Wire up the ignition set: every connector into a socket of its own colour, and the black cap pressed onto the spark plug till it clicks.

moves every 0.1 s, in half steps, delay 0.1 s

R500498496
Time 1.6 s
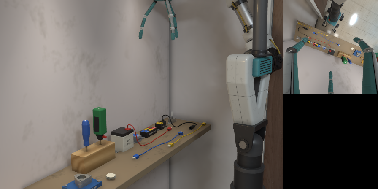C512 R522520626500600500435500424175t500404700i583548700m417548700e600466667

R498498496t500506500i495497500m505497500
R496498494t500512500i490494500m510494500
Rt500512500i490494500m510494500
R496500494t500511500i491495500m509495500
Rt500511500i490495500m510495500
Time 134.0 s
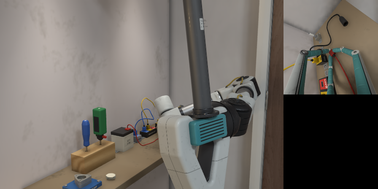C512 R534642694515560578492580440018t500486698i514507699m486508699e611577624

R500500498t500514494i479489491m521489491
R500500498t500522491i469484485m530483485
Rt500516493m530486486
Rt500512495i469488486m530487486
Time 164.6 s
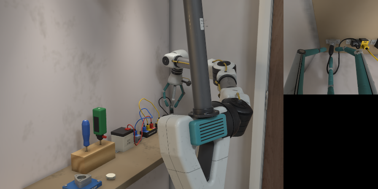C512 R540623730490597521409500458036t500476699i521512699m479512700e584561628

hold
Rm498500500
hold
Rt500501500i499500500m500499500
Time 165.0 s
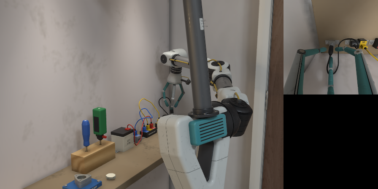C512 R540623730490598520409500459036t500476699i521512699m479512700e582561628

R500498496t500504499i495497499m506496498
Rt500501500i500500501m501500500
R498500496t500504501i497498501m504498501
Rt500503501i497498501m502499501
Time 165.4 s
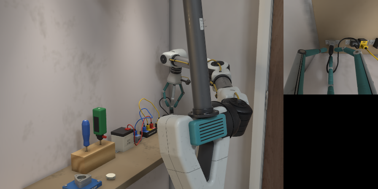C512 R540623730491597520409500459030t500478699i519511700m482510699e581561629

Rt500505500i495497500m504497500
Rt500506500i495497500m505497500
Ri495497500m505497500
Rt500505500i495497500m505497500
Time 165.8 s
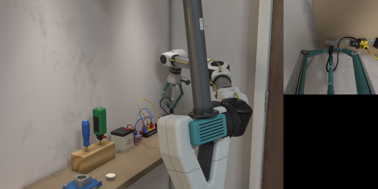C512 R540623730491597520409500459017t500485700i513508700m488507700e581561629

Rt500500499i499500500m505497500
Rt500505498i494497498m505497498
Rt500518493i478487490m521488490
Rt500527489i467481483m531482483
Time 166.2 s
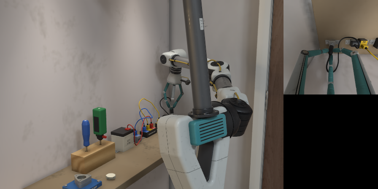C512 R540623730491598520409500459013t500486699i512507700m491506700e581561629

hold
Rt500524491
R502496494
R504496494
